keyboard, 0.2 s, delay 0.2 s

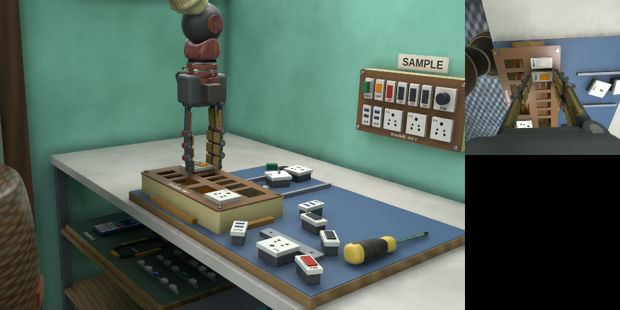R -58 290 1083, 0 100 0, 80 0 60, 47. Camera 380, 1 25 97, 100 -2 0

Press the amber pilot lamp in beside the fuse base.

> f5 x9
